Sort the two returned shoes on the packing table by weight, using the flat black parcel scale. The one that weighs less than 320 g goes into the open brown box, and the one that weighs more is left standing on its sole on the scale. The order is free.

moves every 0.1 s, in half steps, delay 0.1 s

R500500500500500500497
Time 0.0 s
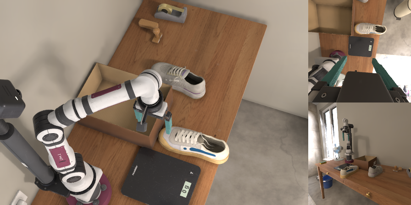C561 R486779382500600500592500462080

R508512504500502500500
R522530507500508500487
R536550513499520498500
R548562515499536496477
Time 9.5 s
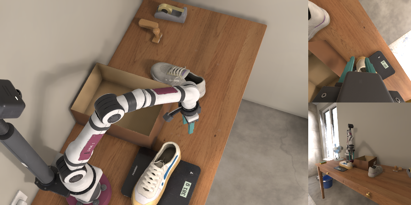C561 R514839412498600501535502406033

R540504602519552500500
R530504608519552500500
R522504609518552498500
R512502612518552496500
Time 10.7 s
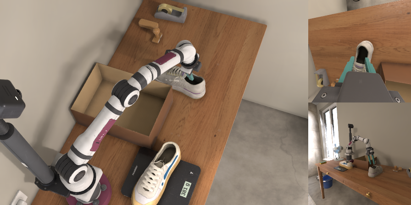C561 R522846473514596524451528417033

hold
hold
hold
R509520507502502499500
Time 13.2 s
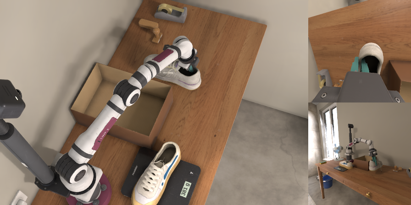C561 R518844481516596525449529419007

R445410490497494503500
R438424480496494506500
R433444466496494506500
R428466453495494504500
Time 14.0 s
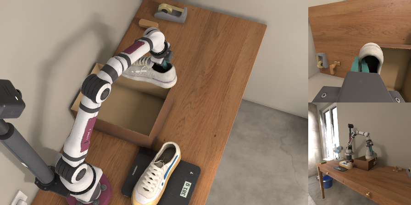C561 R493824468513597522457526413007

R418500429494494506500
R422510434494494506500
R433520443494494506500
R454530461
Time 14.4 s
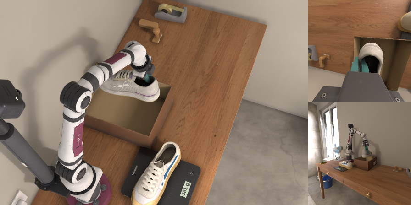C561 R476825453510598519461522411007

R476532481
R489522493
hold
R499500498
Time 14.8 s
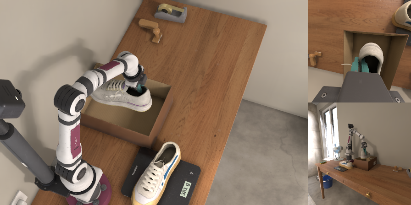C561 R470831448508598518462520410007

hold
hold
hold
R498524501
R498552501
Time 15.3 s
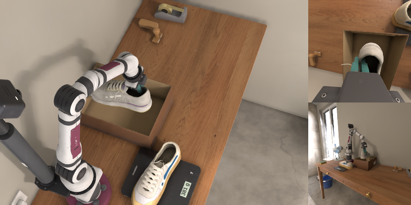C561 R470831448508598518462519409007

R500578500
R499594498
R497598499
R497588499
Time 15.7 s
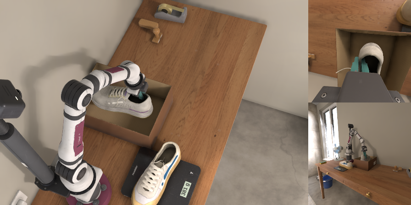C561 R470847448508598518462520410007

R499566498
R499548498
R497534499
R497528499501500502523
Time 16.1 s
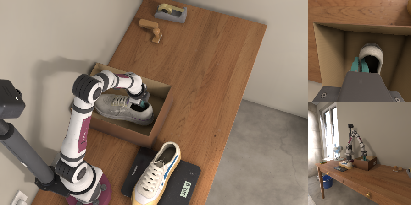C561 R470862448508598518462519410007

R499516498
R500508500
hold
hold
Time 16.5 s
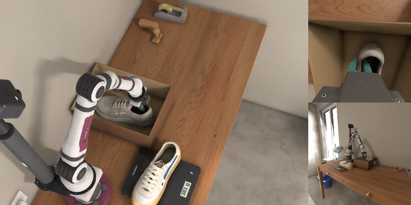C561 R470866448508598518462519410030

hold
hold
hold
R499476496
R497450491
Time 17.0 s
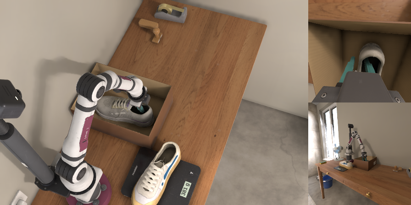C561 R470865448507598518462519410030

R493426487
R493410486498500501519
R493400487
R496396489498500501540
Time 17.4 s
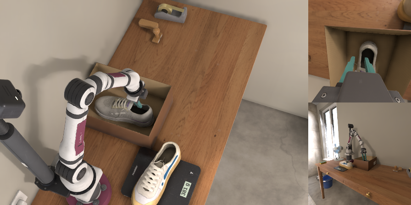C561 R468848445507598518462520410032

R497400491498500501533
R497408492500500500526
R498428494
R498452494
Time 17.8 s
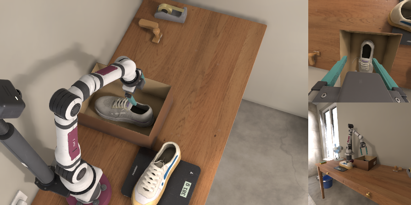C561 R468827443508598519462520410080

R499474498
R500492500498500501500
hold
hold
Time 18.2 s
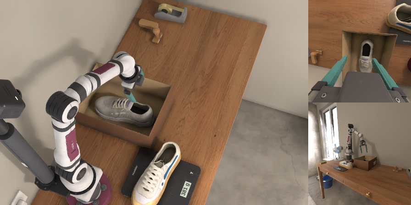C561 R468824443507598518462519410080

hold
hold
hold
hold
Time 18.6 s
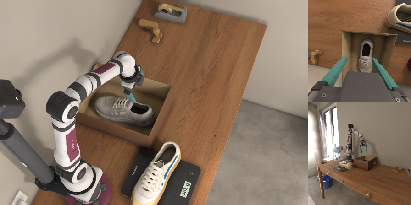C561 R468824443507598518462519410080

hold
hold
hold
hold
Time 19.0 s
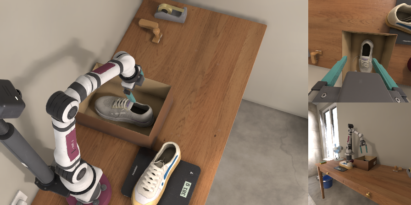C561 R468824443507598518462519410080

done
